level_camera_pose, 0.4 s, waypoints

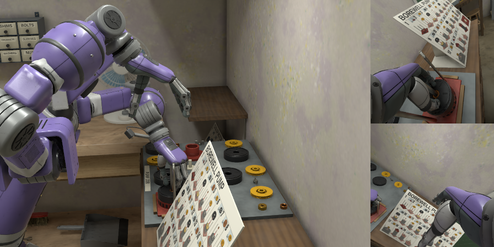R -67 314 988, 0 100 0, 99 0 10, 96, tips 15 -12 123, 21 106 124, 4 106 125, -13 107 122. L -55 628 1252, 0 100 0, -76 0 65, 33, tips 15 -23 124, 24 -71 125, 6 -71 125, -10 -40 66. Base. Camera 707, -1 33 94, 100 3 0
R483578497500600500599500510096t500500500i500500500m500500500r500500500 L486657563500600500424500565033t500500500i500500500m500500500r500500500 B500500500

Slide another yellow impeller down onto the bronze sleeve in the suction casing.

L489629564500600500424500565078t500524500i500477500m500477500
